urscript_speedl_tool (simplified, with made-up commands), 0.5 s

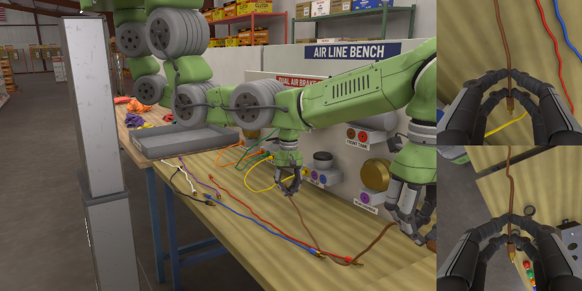R 308 296 476, 0 100 0, 99 0 14, 0, tips 19 -6 147, 18 8 148, -18 9 148, -18 -8 148. L 220 481 1058, 0 100 1, -100 0 5, 1, tips 19 8 149, 18 -9 148, -18 -8 149, -18 10 149. Base. Camera 1360, -1 28 96, 100 4 0

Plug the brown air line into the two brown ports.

right: speedl(in_tool([0.232, 0.071, -0.003, 0.00, -0.01, -0.85]), a=5)
right: rq_move(255)
right: set_thumb([0.000, 0.000, 0.000])
right: set_index([0.000, 0.000, 0.000])
right: set_middle([0.000, 0.000, 0.000])
right: set_ring([0.000, 0.000, 0.000])
left: speedl(in_tool([-0.066, 0.089, -0.173, 0.01, 0.03, 0.39]), a=5)
left: rq_move(255)
left: set_thumb([0.000, -0.014, -0.009])
left: set_index([0.000, 0.021, -0.015])
left: set_middle([0.000, 0.021, -0.015])
left: set_ring([0.000, -0.021, -0.016])
set_base([0.000, 0.000, 0.000])
